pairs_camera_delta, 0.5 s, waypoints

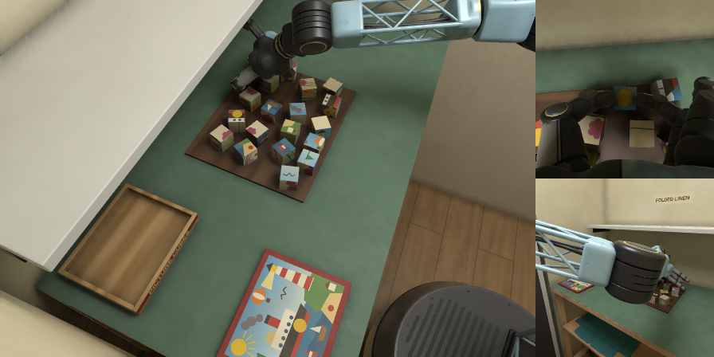R -60 -277 991, -54 9 84, 55 -71 44, 32, tips 0 -29 158, 30 115 165, 0 26 160, -30 115 165. Camera 738, 1 -54 -84

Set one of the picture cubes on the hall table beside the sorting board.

position x=+2 y=-15 z=-38 grip=-15 thumb thumb_x=+0 thumb_y=+2 thumb_z=-1 index index_x=+0 index_y=-5 index_z=+3 middle middle_x=+0 middle_y=-3 middle_z=-1 ring ring_x=+0 ring_y=-5 ring_z=+3
